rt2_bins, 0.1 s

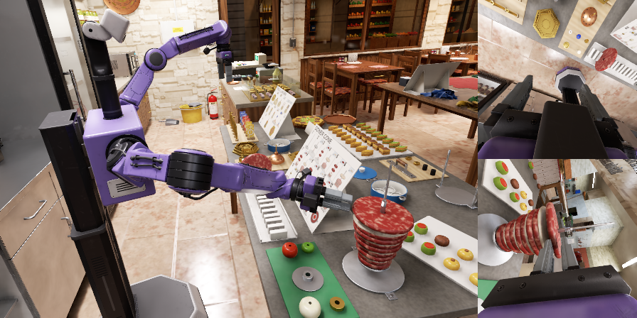R 605 -534 222, 70 -70 -12, 8 -9 99, 19. L 577 317 457, 0 0 -100, 0 -100 0, 94. Base. Camera 85 -1065 693, 33 85 -42, 92 -39 -6

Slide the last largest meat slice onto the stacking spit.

0 124 141 132 140 129 121 204 128 128 128 128 128 128 0 128 128 128
